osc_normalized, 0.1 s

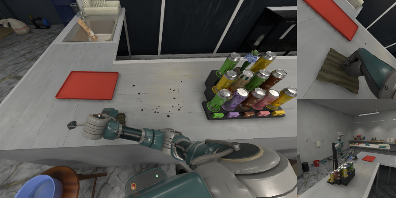R 433 78 18, 1 0 -100, 95 -30 1, 0, tips 15 46 122, 25 47 124, 4 43 122, -10 42 57, -22 41 52. Base. Head -20 54. Camera 119 -27 592, 55 -20 -81, -34 -94 0

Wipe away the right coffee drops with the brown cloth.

[0.005, -0.040, 0.002, 0.000, 0.000, 0.000, 1.00, 0.000, 0.000, 0.000, 0.000, 0.000, 0.000, 0.000, 0.000, 0.000, 0.000, 0.000, 0.000, 0.000, 0.000, 0.000, 0.000, 0.000, 0.000, 0.000, 0.000]
